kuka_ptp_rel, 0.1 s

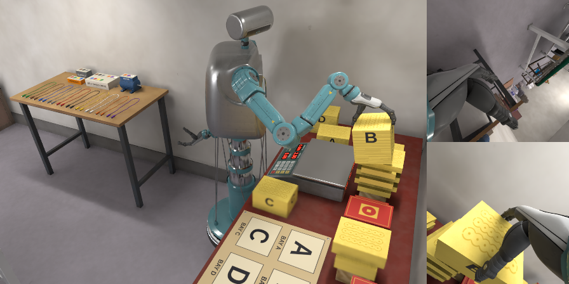R joints 48 48 -10 109 30 -96 34, 539 -426 1205, 24 -9 -97, 90 -36 26, 96, tips 15 -25 116, 22 116 118, 4 116 119. L joints -10 12 -123 27 112 -49 14, -380 235 740, -92 2 39, 39 1 92, 96, tips 15 12 123, 21 -106 124, 4 -106 125. Torso joints 400. Base. Camera 73 -1673 1933, -11 83 -54, 99 9 -7

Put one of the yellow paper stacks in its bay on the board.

R: PTP_REL {A1 0.17, A2 -0.12, A3 -0.19, A4 -0.07, A5 -0.12, A6 -0.06, A7 0.02}
L: PTP_REL {A1 0.04, A2 0.06, A3 0.02, A4 0.03, A5 0.02, A6 -0.05, A7 -0.09}
SET_base({forward -3.3, left -5.3, turn_left -0.85})
